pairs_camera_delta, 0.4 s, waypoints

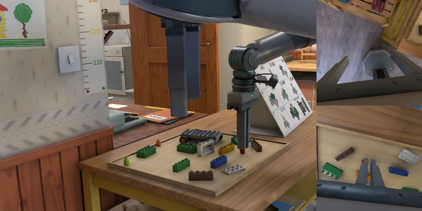R 257 118 1191, 3 98 21, -58 19 -79, 8. L 47 -10 648, 5 98 20, 24 -21 95, 128. Base. Camera 1212, -5 -98 -20

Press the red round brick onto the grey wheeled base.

R: position x=+3 y=+2 z=+2 rotation rx=-0.6 ry=+0.5 rz=-0.8 grip=+26 | L: position x=+0 y=-1 z=+2 rotation rx=-0.1 ry=+0.0 rz=+0.1 | base forward=+0 left=+0 turn_left=+0.0
